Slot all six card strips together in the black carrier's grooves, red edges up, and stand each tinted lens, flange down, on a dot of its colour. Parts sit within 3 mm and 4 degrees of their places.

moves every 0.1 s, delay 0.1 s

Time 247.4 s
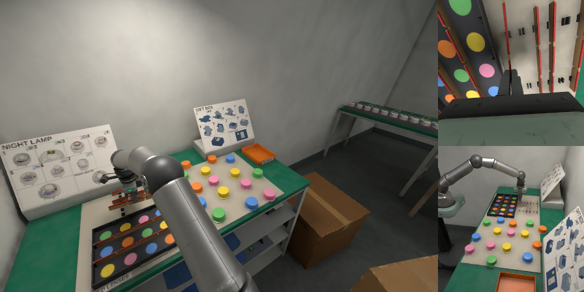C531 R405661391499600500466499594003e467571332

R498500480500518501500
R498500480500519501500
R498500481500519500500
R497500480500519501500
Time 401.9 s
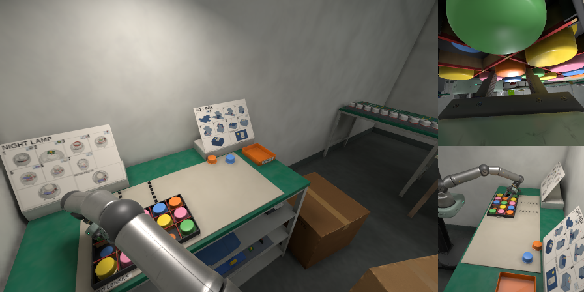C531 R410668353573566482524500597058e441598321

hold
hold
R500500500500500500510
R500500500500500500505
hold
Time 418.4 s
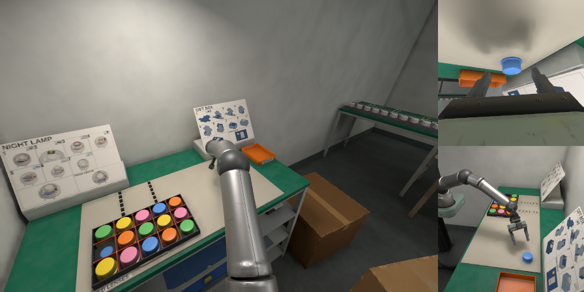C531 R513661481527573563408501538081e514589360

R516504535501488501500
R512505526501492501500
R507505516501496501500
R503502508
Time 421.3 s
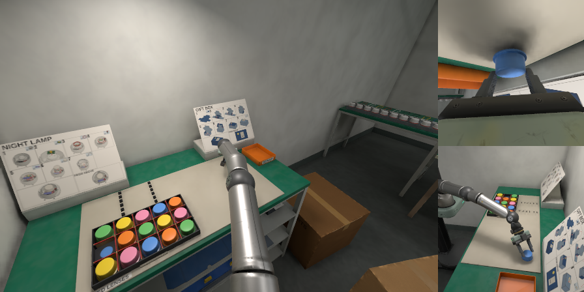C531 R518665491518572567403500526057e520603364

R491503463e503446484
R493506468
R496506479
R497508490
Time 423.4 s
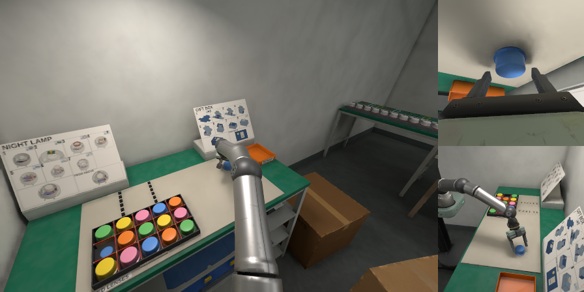C531 R515669477518587547407500536080e522599363

R499501500492503503500
R500500500496502502500
R501500500
hold
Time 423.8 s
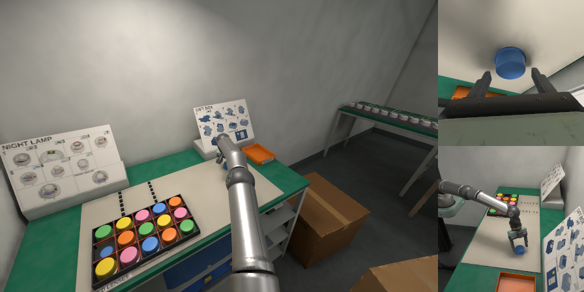C531 R515670477516591539408500539080e518608365

R500499500500500500500
hold
hold
R500501500
R500502499500500500473
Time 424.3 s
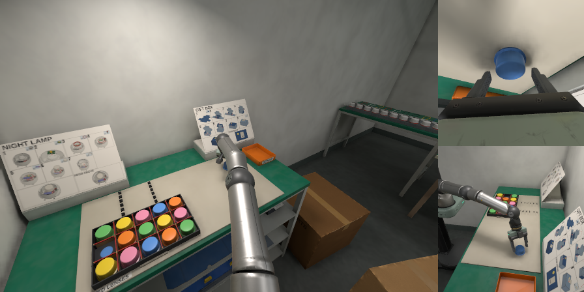C531 R515670477516591539408500539080e518608365

hold
hold
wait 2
R499500500500500500493
R499500500500500500504
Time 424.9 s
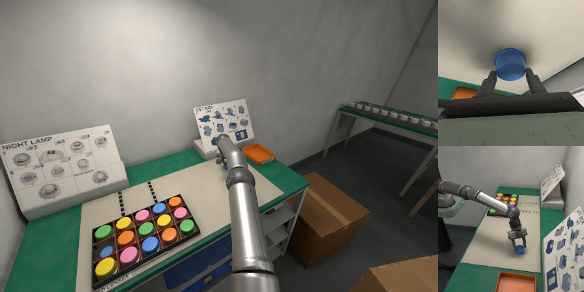C531 R515670477516591539408500539058e519607365

hold
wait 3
R500493500
R500484500500501500500
R498474498500503500500
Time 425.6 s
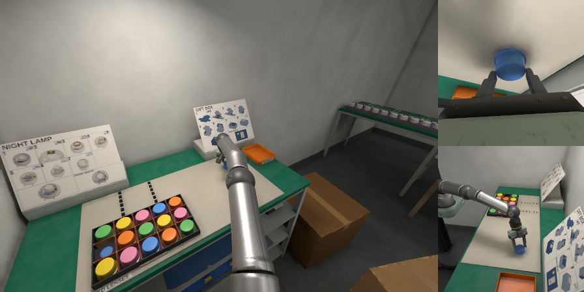C531 R515667477516591539408500539058e518606365

R494470494500506500500
R487475485500509500500
R478485475500511500500
R470493466499511500500
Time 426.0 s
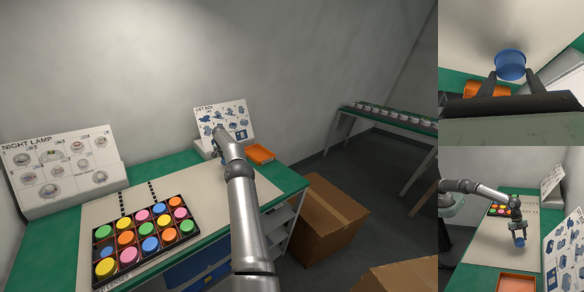C531 R509657470521591537414499551058e516592361

R466498460499512500500
R464501459500512500500
R463501459499512500500
R463500459499512500500e481478485
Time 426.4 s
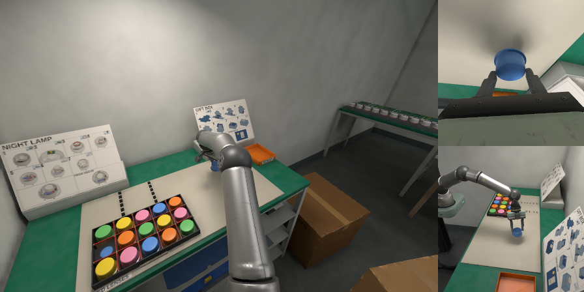C531 R495656455527591533423500564058e512579355

R463500459499512500500e481481485
R463500459500512500500e479483486
R462500459500512500500
R463500459499512500500
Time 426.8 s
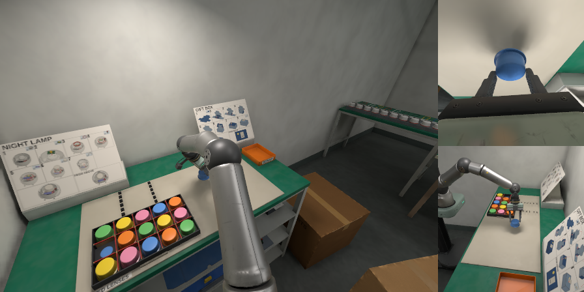C531 R476656434533591527438499578058e500568346

R463500459499512500500
R463500459500512500500
R463500459500512500500
R463500459499512500500
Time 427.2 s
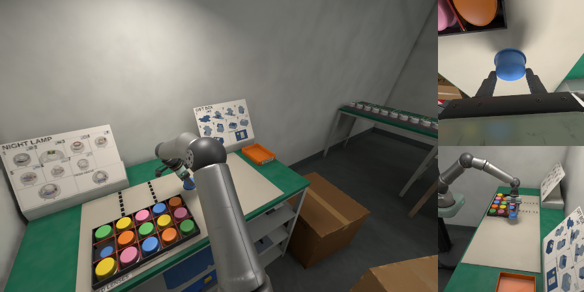C531 R462656418537591521451499587058e493565342

R463500459499512500500
R463500459500512500500
R463500459500512500500
R463500459499512500500
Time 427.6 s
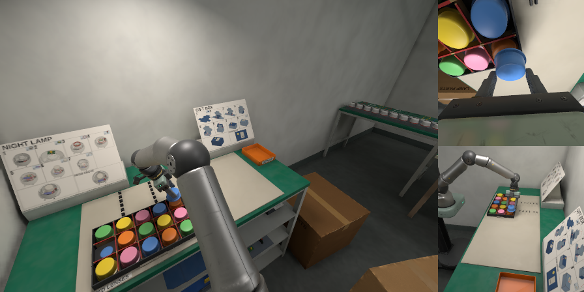C531 R443656397540591513471499596058e480563334

R463501460499512500500e481505492
R463501460500511500500e481506492
R462500459500511500500
R462499459500512500500
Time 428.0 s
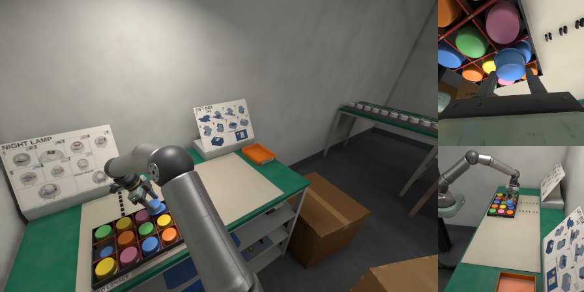C531 R427656378542591505488500599058e471565330

R463500459499512500500
R463501459499512500500
R462500459500512501500
R463501460500512500500
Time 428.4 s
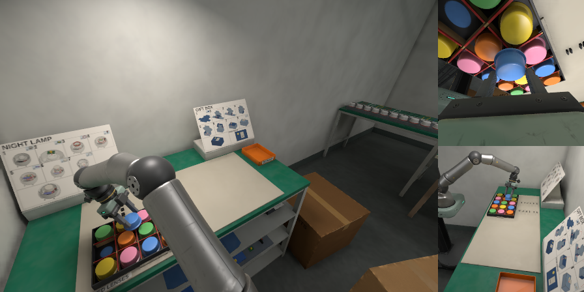C531 R410656360542591497507500600058e461569324

R466502462500511500500
R471506468500510500500
R477508475500508500500
R485509483499505500500
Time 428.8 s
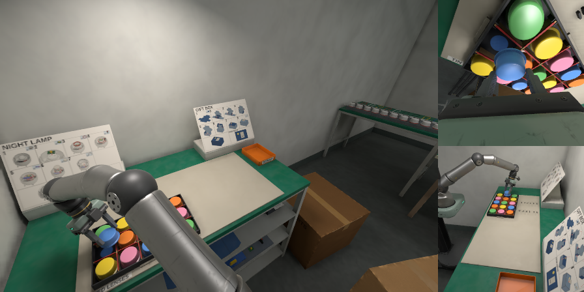C531 R397658345541591491522500598058e452575320

R491506490
hold
R499501499
hold
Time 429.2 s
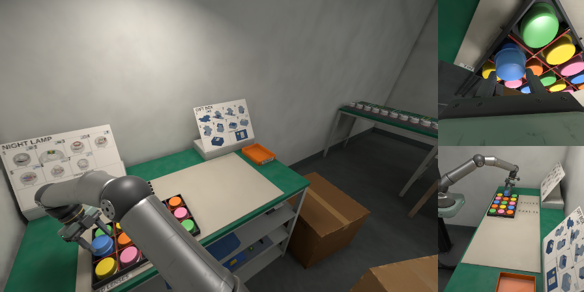C531 R394660343541591490524500597058e450577319

hold
R500504501501500501500
R500509501
R500514500
R500517500
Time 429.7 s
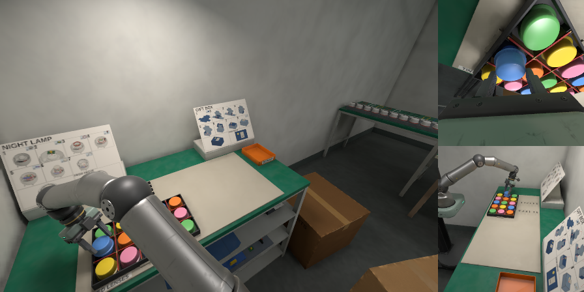C531 R394663343540591490524500597058e450577319

R500515500
R500512500
R501507500
R501503500
